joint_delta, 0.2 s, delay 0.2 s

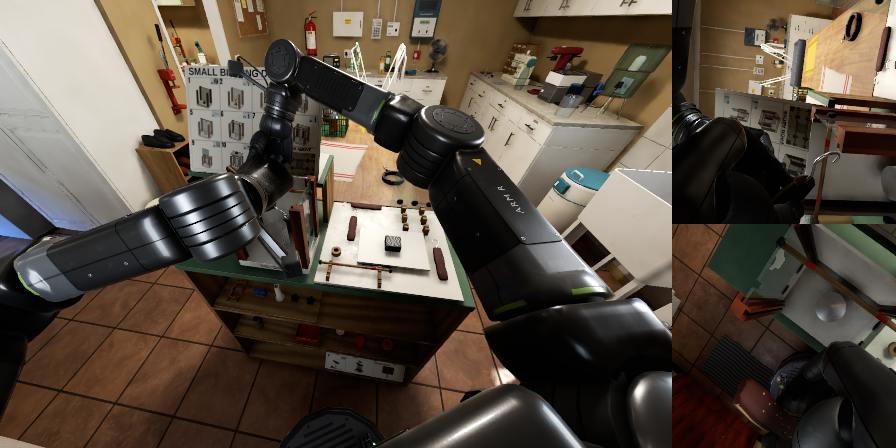R joints 103 13 -85 50 124 -98 73, 501 4 335, -68 58 -44, 51 -5 -86, 14, tips 14 26 124, 15 64 126, 7 45 63, -10 43 56, -22 42 51. L joints 84 18 -69 124 27 -94 22, 458 -18 318, 71 24 -67, -52 81 -26, 2, tips 15 -34 124, 16 -57 126, 6 -44 68, -10 -40 61, -21 -40 55. Torso joints 377. Base. Head -20 42. Camera 73 -28 575, 69 -25 -67, -34 -94 0

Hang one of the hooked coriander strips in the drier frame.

R500500500500500500500501t500499500i500501500m500500500r500500500l501499501 L500500500500500500500498t501488496i502512496m500500496r500499497l500499497 B500500500 E501500
